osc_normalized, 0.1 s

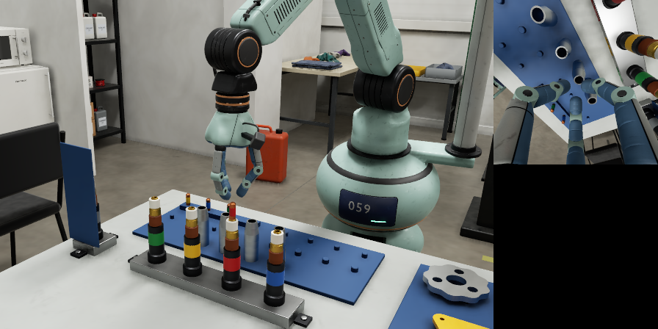R 480 -200 138, 1 0 -100, 38 -93 0, 18, tips 0 -17 147, 15 8 147, -15 9 147. Base. Camera 1252 136 469, -88 -35 -32, -37 93 2

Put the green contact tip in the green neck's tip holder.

[-0.119, -0.054, -0.070, 0.000, 0.000, 0.000, 0.74, 0.000, 0.000, 0.000, 0.000, 0.000, 0.000, 0.000, 0.000, 0.000, 0.000, 0.000, 0.000]
